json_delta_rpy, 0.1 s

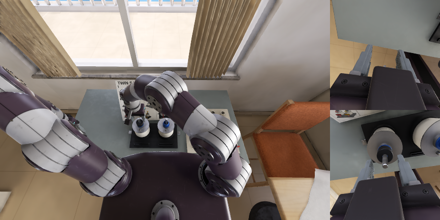R 365 155 201, 0 0 -100, 0 -100 0, 54. L 274 467 214, -1 -1 -100, 2 -100 1, 54. Base. Head 0 58. Camera 11 3 865, 53 0 -85, 0 -100 0

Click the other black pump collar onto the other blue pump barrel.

{"right": {"position": {"x": -0.5, "y": -10.6, "z": 7.3}, "rotation": {"roll": -0.1, "pitch": 0.1, "yaw": 0.0}}, "left": {"position": {"x": -0.3, "y": -0.2, "z": 0.2}}}
